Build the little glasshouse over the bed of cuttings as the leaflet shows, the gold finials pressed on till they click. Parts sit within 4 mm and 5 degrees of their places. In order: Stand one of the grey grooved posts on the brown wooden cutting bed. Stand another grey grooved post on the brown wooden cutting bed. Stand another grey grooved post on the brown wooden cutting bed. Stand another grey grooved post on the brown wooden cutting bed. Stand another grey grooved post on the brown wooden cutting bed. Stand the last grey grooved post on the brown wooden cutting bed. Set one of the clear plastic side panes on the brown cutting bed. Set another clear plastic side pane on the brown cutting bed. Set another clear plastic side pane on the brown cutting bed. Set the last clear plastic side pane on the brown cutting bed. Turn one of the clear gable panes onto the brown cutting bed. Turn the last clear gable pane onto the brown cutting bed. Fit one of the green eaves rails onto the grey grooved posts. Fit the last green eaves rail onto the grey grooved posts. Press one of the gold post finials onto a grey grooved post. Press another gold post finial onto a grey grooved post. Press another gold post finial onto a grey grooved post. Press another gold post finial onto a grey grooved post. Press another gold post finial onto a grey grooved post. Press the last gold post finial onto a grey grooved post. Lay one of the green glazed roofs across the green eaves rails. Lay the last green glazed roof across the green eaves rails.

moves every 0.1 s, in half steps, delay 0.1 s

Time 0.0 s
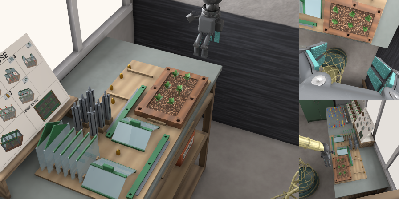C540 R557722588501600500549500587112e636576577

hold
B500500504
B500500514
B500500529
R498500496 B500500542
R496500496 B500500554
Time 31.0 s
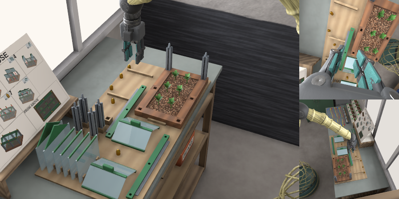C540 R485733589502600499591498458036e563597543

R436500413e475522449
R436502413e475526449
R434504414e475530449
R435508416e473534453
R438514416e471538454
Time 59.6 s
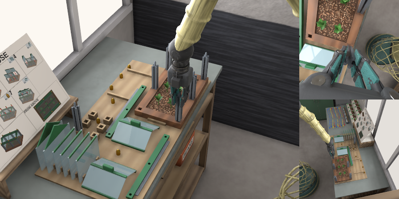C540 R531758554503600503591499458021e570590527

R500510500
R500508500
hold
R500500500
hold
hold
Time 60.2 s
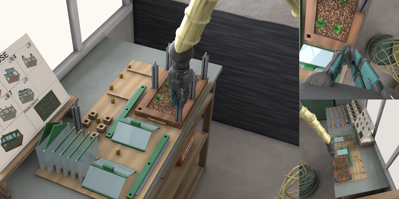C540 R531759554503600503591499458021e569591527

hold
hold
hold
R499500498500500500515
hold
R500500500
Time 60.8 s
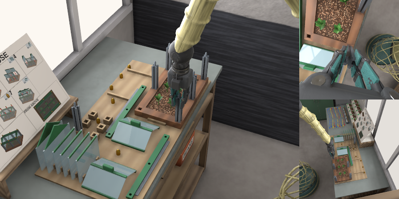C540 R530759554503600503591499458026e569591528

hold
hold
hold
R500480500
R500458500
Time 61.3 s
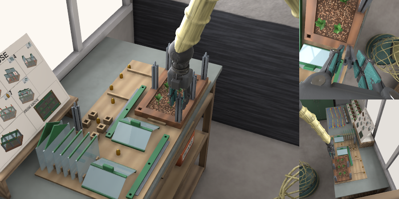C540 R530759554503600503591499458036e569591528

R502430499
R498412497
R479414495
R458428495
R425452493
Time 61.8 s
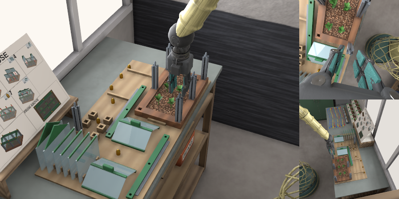C540 R529741554502600503591499458036e582581520

R401472490
R392488487498502501500
R390496488e450536501
R391498489498500501500
R390500488
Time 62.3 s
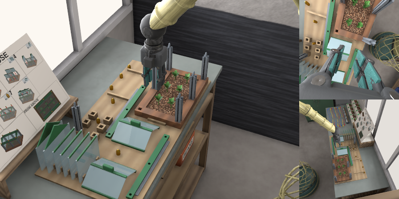C540 R504733552502600502590499457036e575587514

R389502486
R390502488499500503500
R390500488
R391500489497500502500
R392502487
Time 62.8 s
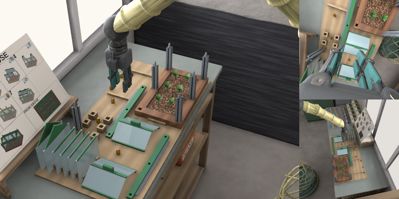C540 R474733549503600502590498457036e560601513

R390504488
R390508488499500503500
R393514488
R407530491
R424546491498500504500
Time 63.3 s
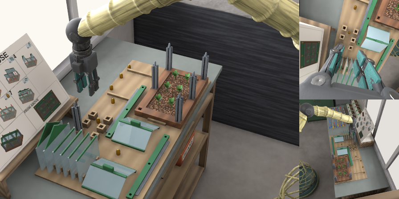C540 R444734545503600500590498457036e545620517

R453550495
R483544500
R497526499
hold
hold
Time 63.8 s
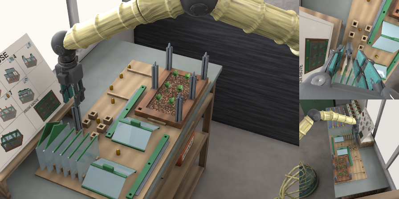C540 R433745544502600500590498457036e537634519

hold
R501512502500502500500
R503526501
R503544501
R500552500
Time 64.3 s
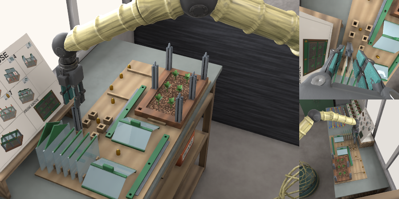C540 R433748545501600500590499456036e536635519

R500548500
R500538500
R502526499
R502516499
R502508499
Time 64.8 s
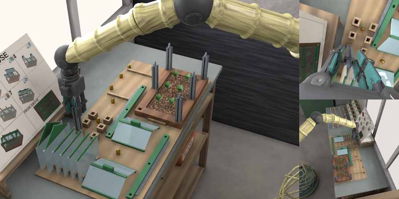C540 R433760545501600500590499457036e533641520

hold
hold
R500498500500500500464
hold
R500500500
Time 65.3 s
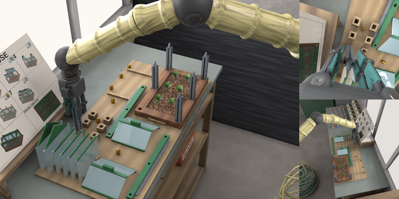C540 R433761545501600500590499457030e533641520

hold
hold
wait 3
R500484500
R500464500
R503438501
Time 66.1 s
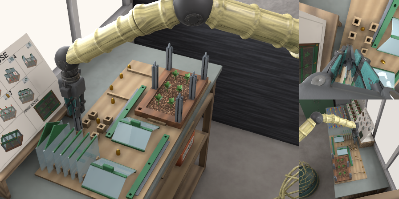C540 R433760545501600500590499457021e533641520

R509422503
R535426515
R561440529
R580458540
R595474547
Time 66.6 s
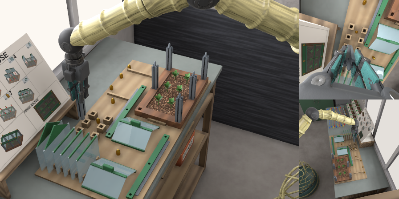C540 R440743548501600499590499457021e541625520

R600488548
R601494549
R601498549
R601498549502498499500
R601504549
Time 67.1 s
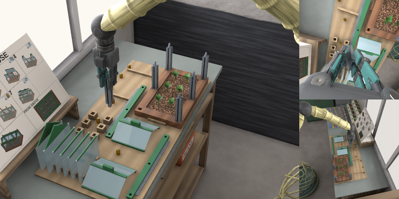C540 R467739561500600499590499457021e553606525

R598514547
R583532540
R565548531
R537552519
R514544507
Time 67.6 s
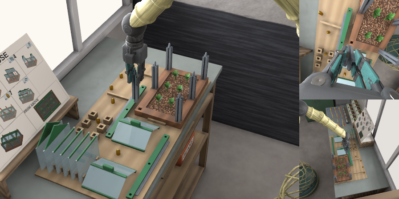C540 R490746572501600499591499458021e560598533

R503524501
R502508499
hold
hold
hold
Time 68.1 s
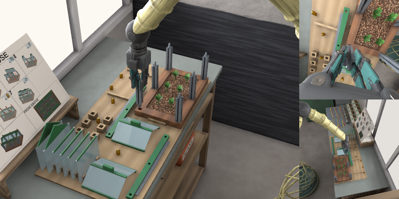C540 R492752573501600499591499458021e558601535

R499504498499500498500
R501506497499502498500
R502510499
R500510500
R500510500
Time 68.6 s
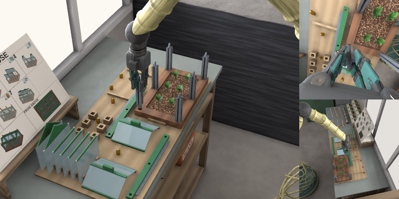C540 R492753573502600499590498457021e557602536

R500508500
R502510499
R502510499
R500510500
R500510500
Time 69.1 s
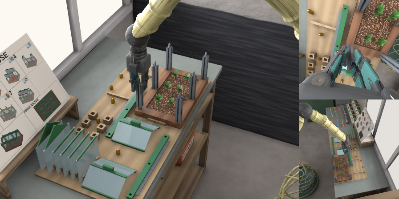C540 R492756573502600499590498457021e555604536

R502510499
R501508497
R499508498
R500508500
hold
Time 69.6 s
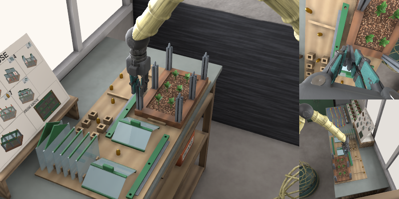C540 R492759573502600499590498457021e554605537

hold
hold
R500500500500500500515
hold
hold
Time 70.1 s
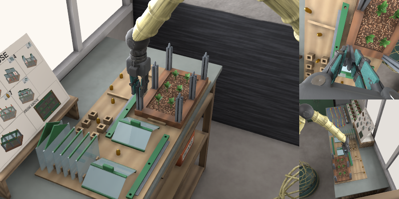C540 R492760573502600499590498457026e554606537

hold
hold
hold
R501480497
R501456497e523474499
R502426499e539458493
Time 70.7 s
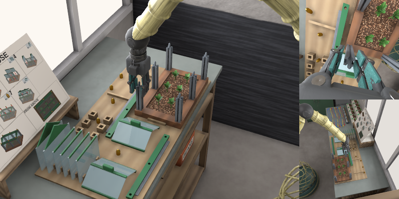C540 R492757573502600499590498457036e554605537

R501408497500500500480e545452481
R493410486e540460470
R480428467e527474462
R464456440e508494448
R451478417
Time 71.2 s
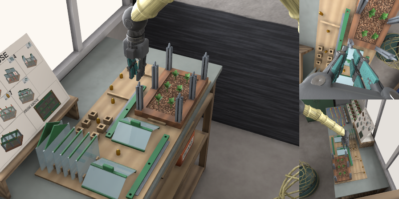C540 R490736568501600499590498457016e565594531

R443498406
R442508401
R442514401
R444516403
R444516403
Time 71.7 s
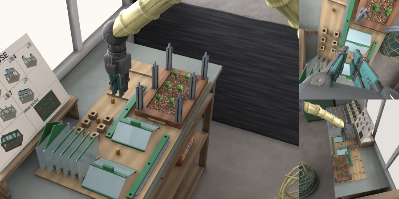C540 R474737543502600499590498457016e561600514

R444516403
R444514403e479532476
R444516403499498503500e478532489
R444520407e472536495
R446526406e467542501
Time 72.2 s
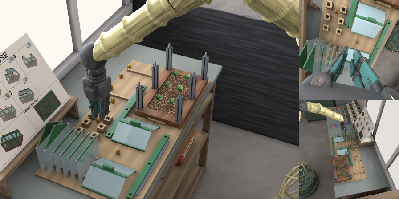C540 R459741516502600500590499457016e554611503

R451540417e463550503
R459554433e464558490
R477556460
R490546482
R499526498
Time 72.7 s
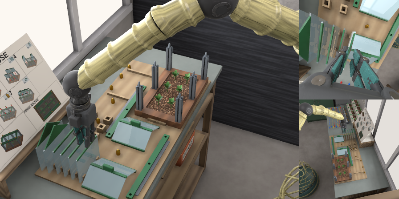C540 R448753499502600500590499457016e546624500

R501508502
hold
R502498499500500500500
R500502500
R498514501
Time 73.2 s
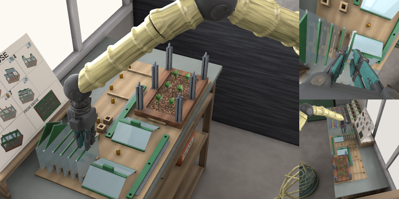C540 R448755499501600500590499457016e545626500

R498528501
R500536500
R500538500
R502532499
R500520500
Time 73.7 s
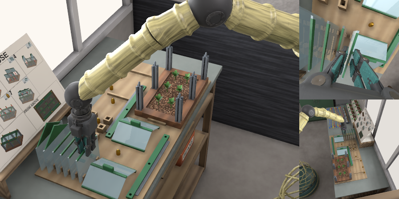C540 R448764499501600500590499457016e542631500

R500508500
hold
R502500499500500500484
hold
hold
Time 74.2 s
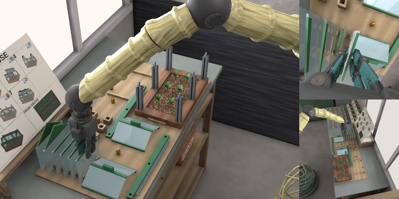C540 R448765499501600500591499457008e541633500

hold
hold
hold
R500484500
R500464500
R501436502
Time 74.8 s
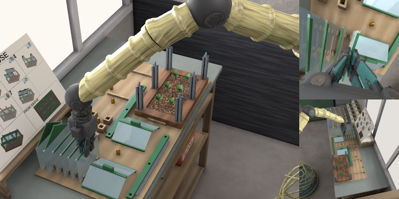C540 R448763499501600500591499457003e542632500

R506418505
R523416523
R544426543
R559440559
R570452571e544428540
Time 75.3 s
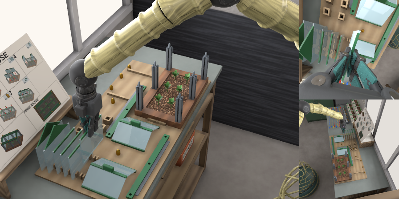C540 R454744505501600500591499458003e550617502

R575464575e545432544
R577470578e544438543
R577474578e544442543
R577474578e545446544
R577474578e546450543
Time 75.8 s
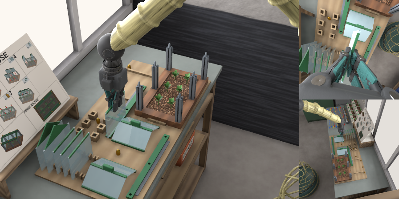C540 R475735525501600499591499458003e562599514

R577472578e546452543
R577472578e548454545
R577472578e550456546
R577474578e552460544
R577474578e554462543
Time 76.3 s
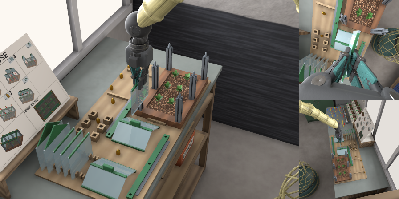C540 R496728546501600499591499458003e576585527

R577472578e555464545
R578472580e556466544
R578472580e558468543
R577474578e557470541
R577474578e559472540
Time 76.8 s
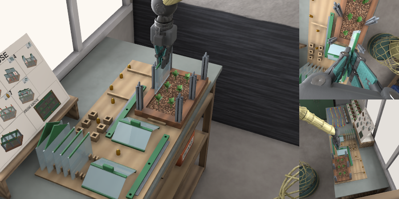C540 R517721568501600498591499458003e592575540

R577474578e562476538
R577472578e564478537
R577472578e562480535
R578474580e561482533
R577480578e559486533
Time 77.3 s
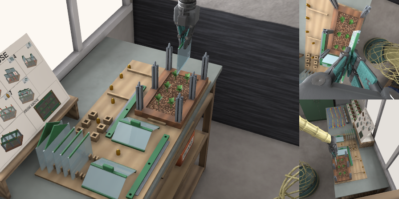C540 R538714588501600498591499458003e609568552

R574494573e548492535
R565512567e519498524
R544540547e477508509
R521560524e454518514
R508562509e453520520
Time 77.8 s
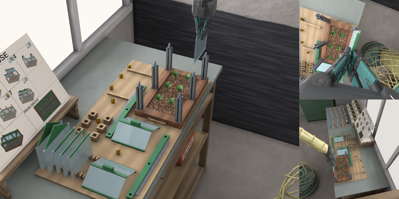C540 R554718604501600498591498458003e618567560

R502548503e465516519
R503524501e482510512
R502506499e495502503
hold
hold
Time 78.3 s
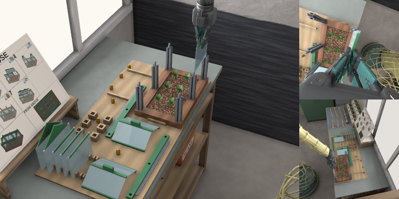C540 R555727605501600498591498458003e610571564

hold
R497504499
R496506498
R496508498501500497500
R499508498
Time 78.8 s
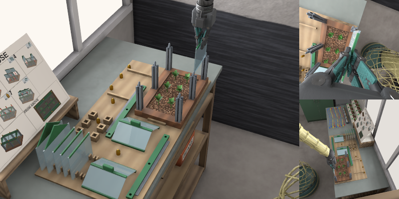C540 R554728605502600499591498458003e609571565

R500508500500500500500
R502508499
R502508499
R499508498
R499508498
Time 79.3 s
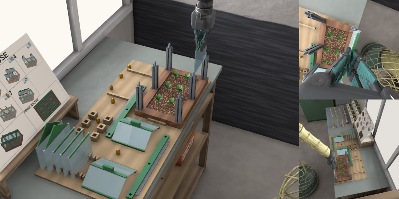C540 R554731605502600498591497458003e607572565

R500506500
hold
R500500500
hold
hold
R502514499
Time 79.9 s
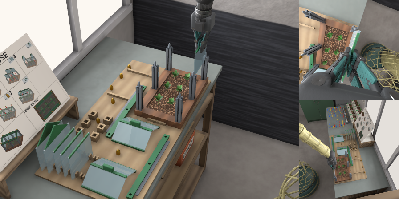C540 R554732605502600499591497458003e605573566

R502532499
R500552500
R500564500e458532538
R500568500e456536542
R500566500
